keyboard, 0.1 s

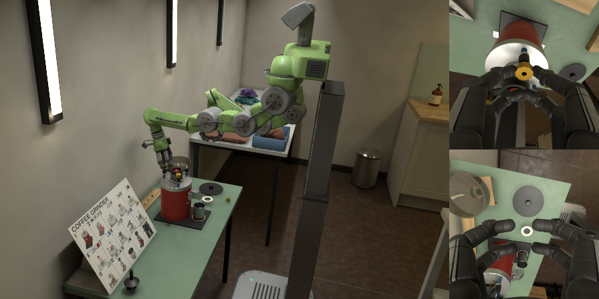R -24 791 1934, 0 100 0, 100 0 -5, 20, tips 19 -18 131, 18 18 130, -18 18 130, -18 -18 130. L -225 816 1652, 28 96 0, 1 -1 100, 18, tips 18 17 146, 18 -17 146, -18 -6 143, -18 6 143. Base. Camera 1811, 3 40 92, 100 -7 0

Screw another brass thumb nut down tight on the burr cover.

R> x1 L> a1 s3 e13 x15 index 0 -1 1 middle 0 -1 0 ring 0 1 0
